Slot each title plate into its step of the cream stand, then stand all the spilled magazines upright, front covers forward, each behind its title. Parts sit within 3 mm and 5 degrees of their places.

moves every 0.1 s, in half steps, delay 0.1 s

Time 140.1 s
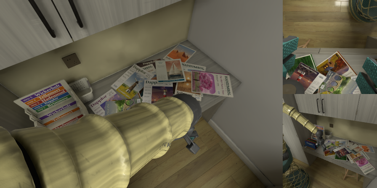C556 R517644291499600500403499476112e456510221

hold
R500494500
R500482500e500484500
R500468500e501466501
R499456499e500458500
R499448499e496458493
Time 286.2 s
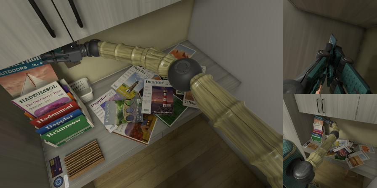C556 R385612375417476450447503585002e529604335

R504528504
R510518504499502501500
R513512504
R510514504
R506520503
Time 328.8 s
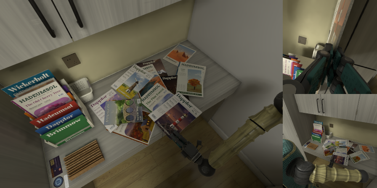C556 R532727324437500577500600500003e647652330

R499500499500500500540
R499500499500500500540
R499498499500500500540
R500498500500500500535
hold
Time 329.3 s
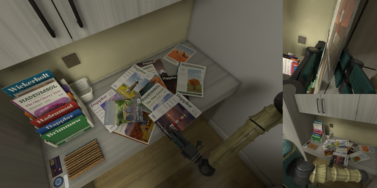C556 R532727324437500577500600500042e647652330

hold
R501500501
R516500510
R533500524500498500500
R548500537500496500500
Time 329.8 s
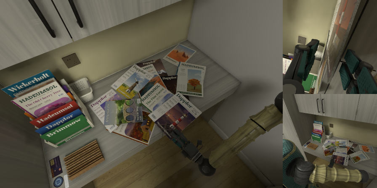C556 R533727325437500577501600500052e648651329

R558500547500496500500
R564498550
R564500550500498500500
R564500550500496500500
R564500550500496500500
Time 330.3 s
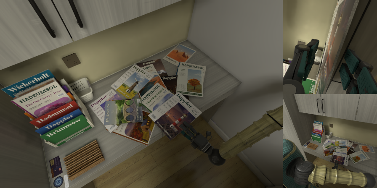C556 R549727337434500576500600500052e662640326

R564500550
R564500550500498500500
R561498547499496499500
R555498544
R541500533500498500500
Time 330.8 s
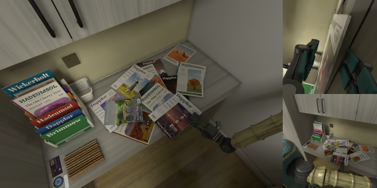C556 R566727351432500573500600499052e675629319

R527500521
R513500510
hold
hold
R499498499500500500460
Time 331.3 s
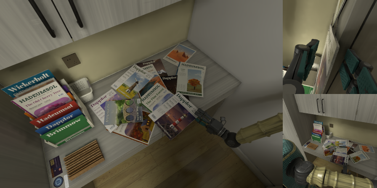C556 R573727356431500572500600499052e679627317

R499498499500500500460
R500500500500500500460
R500500500500500500476
hold
R499500499
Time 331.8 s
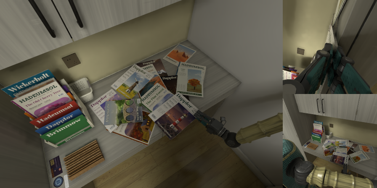C556 R573727356431500572500600500004e679627317

hold
hold
R496484510504496496500
R492464523511490489500
R489442537517484483500
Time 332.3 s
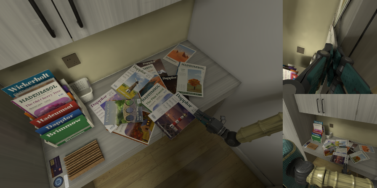C556 R572725357429500571503600503003e679626317

R487428547523480477500
R484416552528478475500
R479412552531476475500
R472414545533476476500
R467416535535476479500
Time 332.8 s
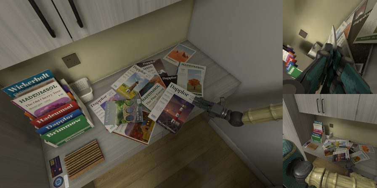C556 R568705370416504554523593529003e688613310

R463418528537476480500
R462420524535476482500
R462426516538476484500
R460430506540476486500
R459434496540476489500
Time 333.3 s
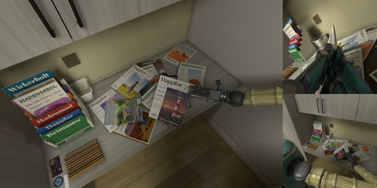C556 R558684376406506534528571564003e691605308

R459432493540476489500
R460420489540476492500
R462406487537476494500e503480497
R463398486535476496500
R460396489533478499500
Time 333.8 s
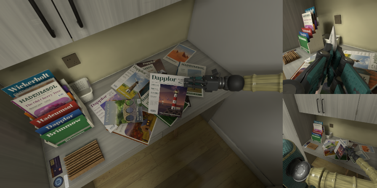C556 R547662374401509514516540590003e691599308

R445400496525484500500
R428412501516490501500
R411428507
R400442513499500504500
R393450517494502506500
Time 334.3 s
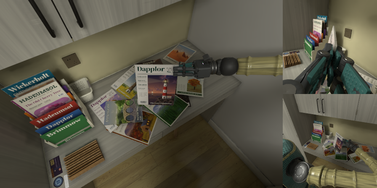C556 R528639374400508504506524597003e684589315

R391454518493500504500
R390456517496496504500
R388458518499490504500
R387464517503484506500
R385466518507478504500e384476557
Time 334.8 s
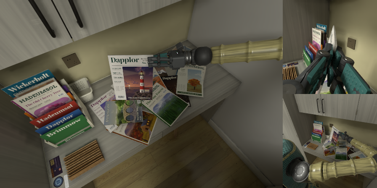C556 R498627379400505498500527596003e661582332

R385468518510474504500e373478554
R385468516513470507500e361474548
R385470513516464507500e350480542
R390476514517462506500
R401478514514466506500
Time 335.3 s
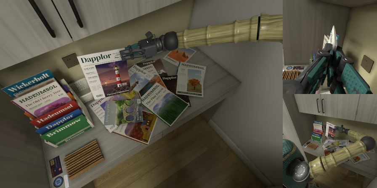C556 R467619384405503468469515594003e623574346

R417480510513472507500
R441486506510480504500
R462490504507488504500
R484494501503494503500
R497498500
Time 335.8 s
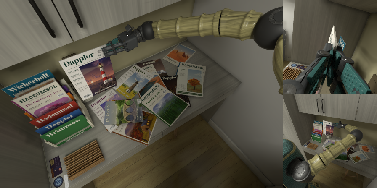C556 R450615386414504449449504586003e593575349

hold
hold
R484494487
R469490477
R459492473
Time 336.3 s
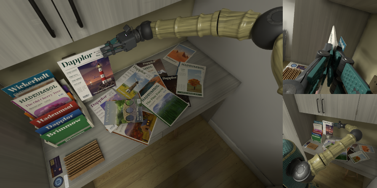C556 R448615385414505449449504586003e591574349

R458496475
R459498476
R459498473
R453500470499500504500
R448500467497500506500
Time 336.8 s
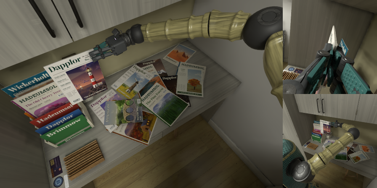C556 R436614378414504449449504586003e584574349

R442502465496500507500
R438500463496500507500
R434500459497500506500
R428500456497500506500
R425498453497500506500
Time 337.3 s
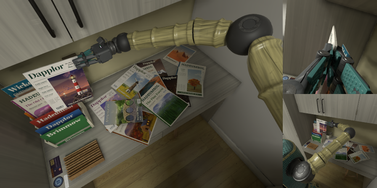C556 R419615368414499448448504586003e573578348

R426498455494500506500
R434498459496502504500e452524494
R441498463499502504500e459520493
R456498473e466516494
R470498479
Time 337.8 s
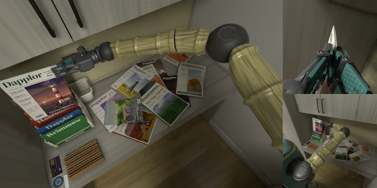C556 R401615357414495449449504586003e559583346

R484498490499500501500
R497498497
hold
hold
hold
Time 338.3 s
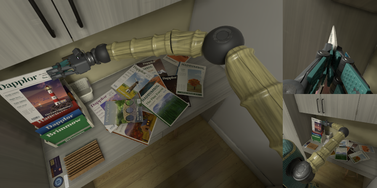C556 R398615355414495449449504586003e555584345

hold
R496510507499498501500
R493524513
R494538508499498501500
R497546500
R500548497
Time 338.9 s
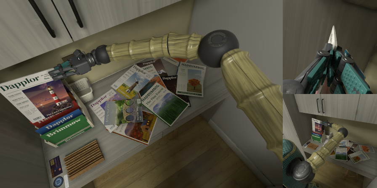C556 R397620357415495448447504585003e553587345

R501544496
R503542497
R503536500
R507524501
R510514504
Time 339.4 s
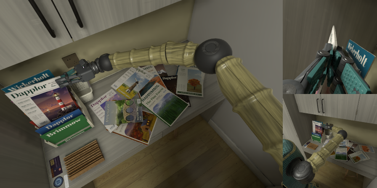C556 R397632357415495448447504585003e551595345

R511512506
R508518503
R503528500
R497536497500500500500
R493542493501500499500
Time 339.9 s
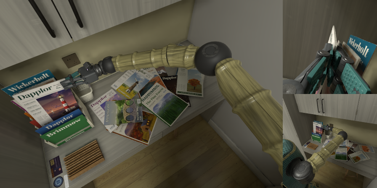C556 R399638358415494448447504585003e552598345

R490540490503500494500
R489534492503500494500
R490528493
R496516496501500499500
hold
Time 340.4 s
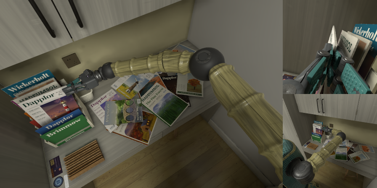C556 R397649356415499447447504585003e548603344

hold
hold
hold
hold
R501502499
R501506499
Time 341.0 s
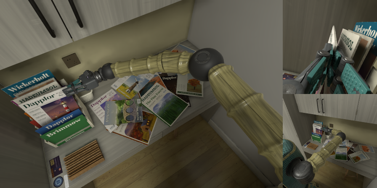C556 R397649356415499447447504585003e548603344

R500510500
R500510500
R500510500
R501508499
R501510499
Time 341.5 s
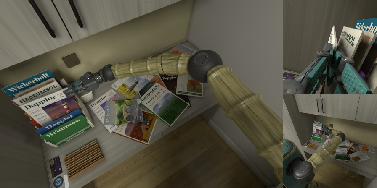C556 R396652356415498447447504585003e547605344

R501510501
R500498500
hold
hold
hold
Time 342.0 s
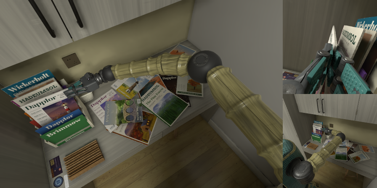C556 R396652356415499447447504585003e547605344

hold
hold
R501500501500500500515
hold
R503500500501500499500
hold
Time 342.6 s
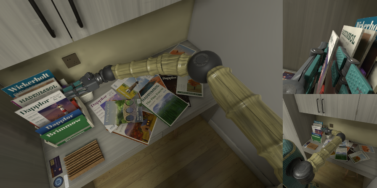C556 R397652356415499447447504585018e547605344

hold
R508500506501500496500
R524500516504500493537
R544498527507500487500
R557500531510500482500
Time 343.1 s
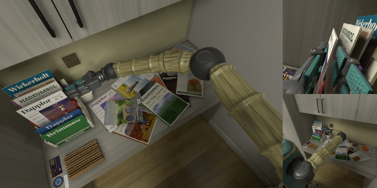C556 R400653358415504448448504585025e549602345

R559500537513500482500
R555502533511498483500
R542500528508500486500
R530500518506500489500
R517500508
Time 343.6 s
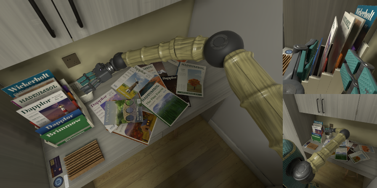C556 R414653367417521449449504586055e558589347

hold
R500500500501500499500
hold
R500500500500500500460
R516504496499500496460
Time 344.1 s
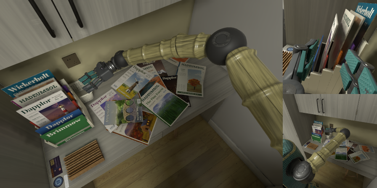C556 R416653368417523449449504586055e559586347

R535508490497502489460
R562512486493506482460
R585518480489506475500
R603524479487508470500
R612526476487508467500
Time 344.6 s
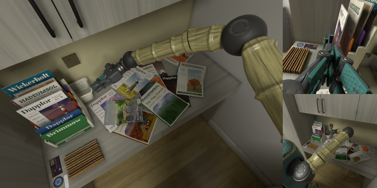C556 R432657364419533451454518587000e569578347

R617526473487508465500
R617526473486508463500
R617528473486508463500
R619530475486508463500e537432477
R619530477483510463500
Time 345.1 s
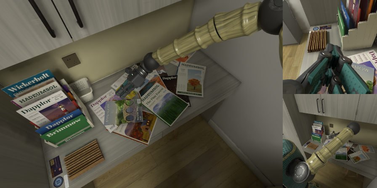C556 R464664357428551453472541587000e585558344

R617534482483510463500
R616540489482512465500
R613546497479514465500
R607556511475518466500
R599566525472522469500
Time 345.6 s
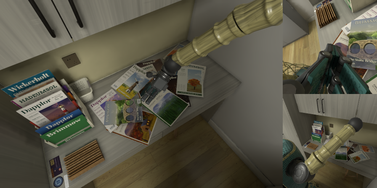C556 R495675355440563451500561579000e591545339

R583576544470526473500
R566580561469530477500e496568530
R551584571469532483500
R541586575472532486500
R533580566475528489500
